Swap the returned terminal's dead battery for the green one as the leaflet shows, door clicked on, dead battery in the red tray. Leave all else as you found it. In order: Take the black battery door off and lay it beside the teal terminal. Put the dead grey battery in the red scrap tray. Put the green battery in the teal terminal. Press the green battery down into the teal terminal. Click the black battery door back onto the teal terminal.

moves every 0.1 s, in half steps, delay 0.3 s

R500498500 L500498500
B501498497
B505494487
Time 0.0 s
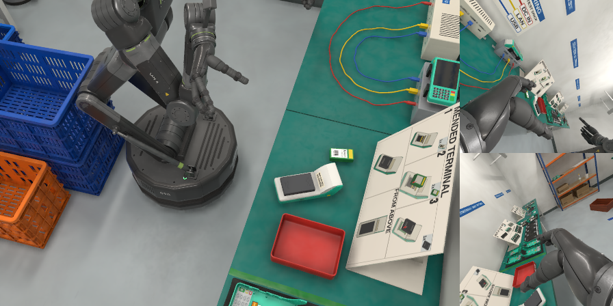C557 R490697423568538438433500426096t515488623i521606624m504606625r487607622l472604602e456755463 L540720543468486406407485534096t515512623i521394624m504394625r487393622l472396602e468762623

B511489475
B516483462
R505504491 B520477452
B523472442
B526469435
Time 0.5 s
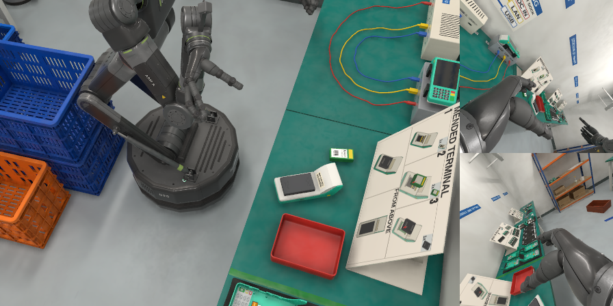C557 R484696414564538433428500431096t515488623i521606624m504606625r487607622l472604602e453755455 L542720530462486409410485540096t515512623i521394624m504394625r487393622l472396602e477761614

B528466429
B529464425
B529464425
B529464426
B528466429
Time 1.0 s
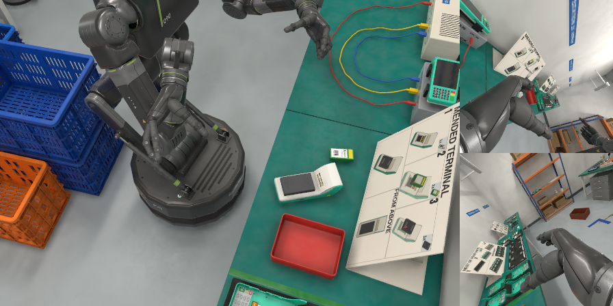C557 R461697385547538421414500449096t515488623i521606624m504606625r487607622l472604602e442755435 L544720485442486420421485560096t515512623i521394624m504394625r487393622l472396602e497761587

B526468433
B523472440
B520476450
B516481460
B511487472
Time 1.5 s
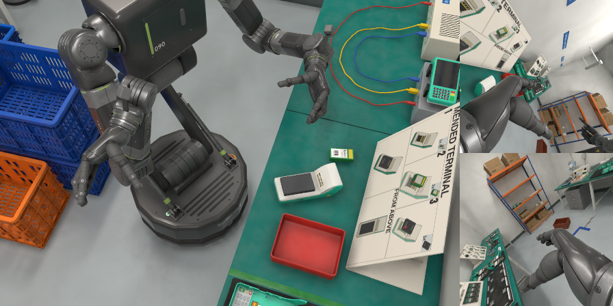C557 R423697356523538410403500476096t515488623i521606624m504606625r487607622l472604602e417755409 L531720429421486440442485580096t515512623i521394624m504394625r487393622l472396602e516761535

B506493485
hold
hold
hold
hold
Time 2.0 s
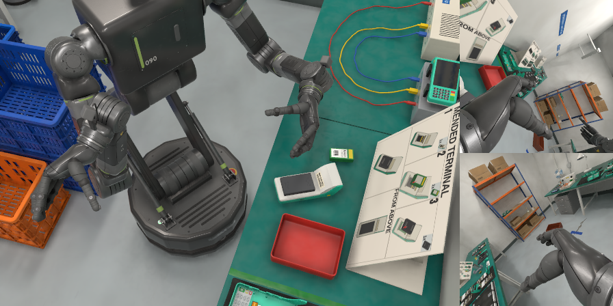C557 R409697350514538409401500485096t515488623i521606624m504606625r487607622l472604602e408755403 L523720412416486447449485585096t515512623i521394624m504394625r487393622l472396602e518762520

hold
hold
Li499500500m500505500r500501500
Li497500500m500529496r500518501l500505503
Li496500500m501553477r501547490l503533506
